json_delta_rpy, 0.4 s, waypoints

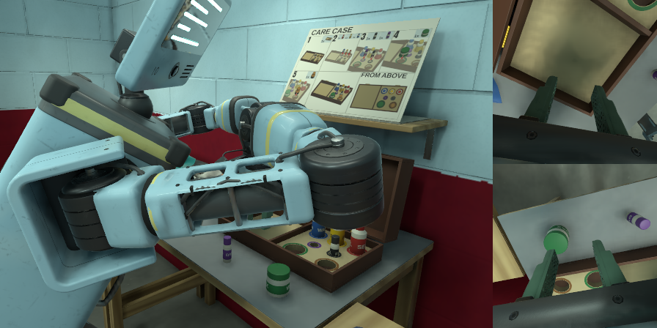R 371 -103 166, 0 0 -100, -38 92 0, 45. L 489 151 156, 1 0 -100, -78 -63 -1, 45. Base. Camera 104 -770 477, 33 91 -25, 94 -33 3

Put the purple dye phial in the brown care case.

{"right": {"position": {"x": -17.0, "y": 77.6, "z": -17.5}, "rotation": {"roll": 0.1, "pitch": 0.0, "yaw": 0.0}}, "left": {"position": {"x": -43.0, "y": 96.6, "z": -3.0}, "rotation": {"roll": -0.1, "pitch": 0.3, "yaw": 3.7}, "grip": 0.45}, "base": {"forward": 0.0, "left": -0.1, "turn_left": 0.0}}
